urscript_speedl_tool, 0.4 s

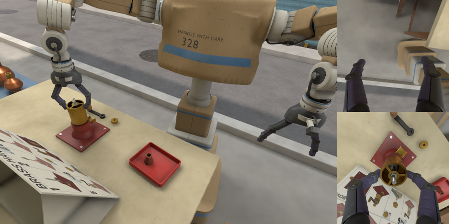R -317 424 558, 0 100 0, 99 0 12, 51, tips 0 -33 145, 0 35 146. L 392 413 396, 0 100 0, -94 0 33, 126, tips 0 75 146, 0 -74 147. Base. Camera 1368, 4 61 79, 100 -6 0

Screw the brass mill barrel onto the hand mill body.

speedl(in_tool([0.004, 0.000, 0.001, 0.00, 0.00, 2.22]), a=5) # right
rq_move(181) # right
set_thumb([0.000, 0.000, 0.000]) # right
set_index([0.000, 0.000, 0.000]) # right
speedl(in_tool([0.000, 0.000, 0.000, 0.00, 0.00, 0.00]), a=5) # left
rq_move(0) # left
set_thumb([0.000, 0.000, 0.000]) # left
set_index([0.000, 0.000, 0.000]) # left
set_base([0.000, 0.000, 0.000])
